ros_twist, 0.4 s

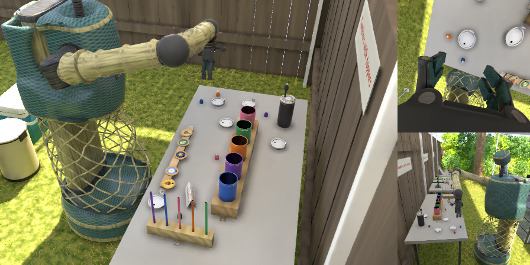R 539 267 182, -1 0 -100, 19 -98 0, 82. Base. Camera 1065 -1313 1147, -27 73 -63, 94 34 -1

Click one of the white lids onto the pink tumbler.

twist: {linear: {x: 0.092, y: 0.027, z: -0.215}, angular: {x: 0.00, y: -0.01, z: 0.28}}
gripper: {position: 0.082}
cmd_vel: {linear: {x: 0.000, y: 0.000}, angular: {z: 0.000}}
